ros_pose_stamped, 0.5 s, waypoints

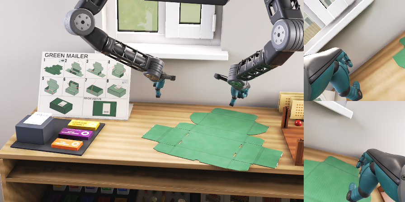R 178 -174 126, 21 13 -97, 96 -20 18, 30, tips 16 16 107, 16 78 108, 6 44 74, -10 40 66. L 169 157 128, 26 10 -96, -96 -13 -27, 30, tips 16 -16 107, 16 -78 107, 6 -44 74, -10 -40 66. Base. Camera -1631 -410 867, 88 30 -38, 32 -95 1
right_pose: {position: {x: 0.1780, y: -0.1742, z: 0.1260}, orientation: {x: 0.763, y: 0.634, z: 0.123, w: 0.016}}
right_gripper: {position: 0.0300}
right_thumb: {thumb_x: 0.0157, thumb_y: 0.0158, thumb_z: 0.1072}
right_index: {index_x: 0.0163, index_y: 0.0775, index_z: 0.1078}
right_middle: {middle_x: 0.0059, middle_y: 0.0440, middle_z: 0.0738}
right_ring: {ring_x: -0.0101, ring_y: 0.0403, ring_z: 0.0658}
left_pose: {position: {x: 0.1689, y: 0.1571, z: 0.1284}, orientation: {x: -0.747, y: 0.650, z: -0.064, w: 0.123}}
left_gripper: {position: 0.0296}
left_thumb: {thumb_x: 0.0158, thumb_y: -0.0162, thumb_z: 0.1068}
left_index: {index_x: 0.0161, index_y: -0.0777, index_z: 0.1074}
left_middle: {middle_x: 0.0059, middle_y: -0.0440, middle_z: 0.0744}
left_ring: {ring_x: -0.0098, ring_y: -0.0403, ring_z: 0.0664}
base: {forward: 0.0000, left: 0.0000, turn_left: 0.000}

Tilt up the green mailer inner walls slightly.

right_pose: {position: {x: 0.1142, y: -0.2645, z: 0.1031}, orientation: {x: 0.608, y: 0.786, z: 0.111, w: 0.015}}
right_gripper: {position: 0.0301}
right_thumb: {thumb_x: 0.0156, thumb_y: 0.0157, thumb_z: 0.1072}
right_index: {index_x: 0.0158, index_y: 0.0775, index_z: 0.1078}
right_middle: {middle_x: 0.0059, middle_y: 0.0440, middle_z: 0.0732}
right_ring: {ring_x: -0.0101, ring_y: 0.0403, ring_z: 0.0659}
left_pose: {position: {x: 0.0679, y: 0.1969, z: 0.0975}, orientation: {x: -0.543, y: 0.832, z: -0.075, w: 0.087}}
left_gripper: {position: 0.0295}
left_thumb: {thumb_x: 0.0159, thumb_y: -0.0162, thumb_z: 0.1069}
left_middle: {middle_x: 0.0059, middle_y: -0.0439, middle_z: 0.0737}
left_ring: {ring_x: -0.0097, ring_y: -0.0406, ring_z: 0.0659}
base: {forward: 0.0001, left: -0.0001, turn_left: 0.000}
